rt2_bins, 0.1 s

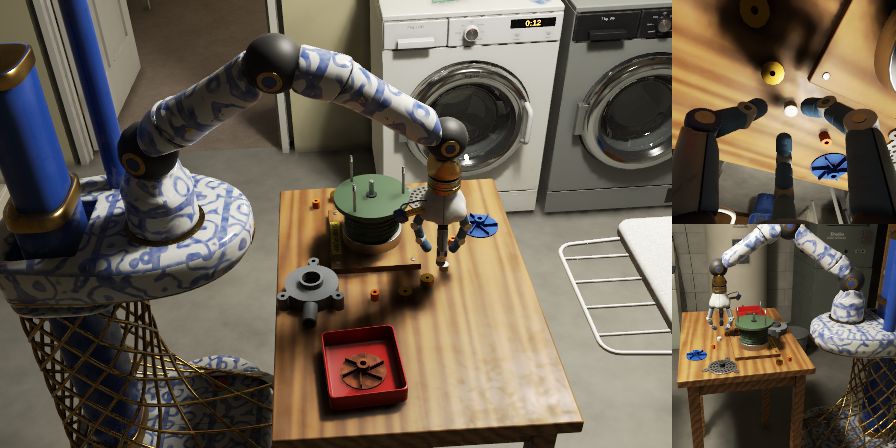R 602 -88 862, 0 0 -100, 12 99 0, 39, tips 0 -27 146, 24 14 147, -24 14 147. Base. Camera 410 -1196 1784, -1 80 -61, 100 -3 -4

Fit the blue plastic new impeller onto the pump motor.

0 138 144 127 128 127 122 184 128 128 128 128 128 128 128 128 128 128 128 128
